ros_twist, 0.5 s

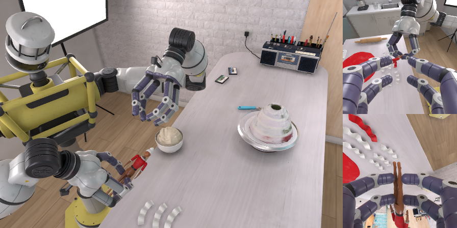R 712 76 224, -2 56 -83, -99 10 9, 13, tips 30 -23 211, 29 16 207, -29 19 207, -29 -24 212. L 649 258 413, 31 -76 -57, -94 -33 -6, 41, tips 29 33 234, 29 -33 235, -29 -33 235, -29 33 235. Camera 1325 -68 1004, -66 42 -62, 59 81 -7

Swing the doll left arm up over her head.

right_twist: {linear: {x: 0.047, y: -0.032, z: 0.046}, angular: {x: 0.17, y: -0.39, z: 0.54}}
right_gripper: {position: 0.000}
right_thumb: {thumb_x: 0.000, thumb_y: 0.000, thumb_z: 0.000}
right_index: {index_x: 0.000, index_y: 0.000, index_z: 0.000}
right_middle: {middle_x: 0.000, middle_y: 0.000, middle_z: 0.000}
right_ring: {ring_x: 0.000, ring_y: 0.000, ring_z: 0.000}
left_twist: {linear: {x: 0.054, y: -0.059, z: 0.001}, angular: {x: 0.11, y: 0.17, z: -0.05}}
left_gripper: {position: 0.041}
left_thumb: {thumb_x: 0.000, thumb_y: 0.000, thumb_z: 0.000}
left_index: {index_x: 0.000, index_y: 0.000, index_z: 0.000}
left_middle: {middle_x: 0.000, middle_y: 0.000, middle_z: 0.000}
left_ring: {ring_x: 0.000, ring_y: 0.000, ring_z: 0.000}
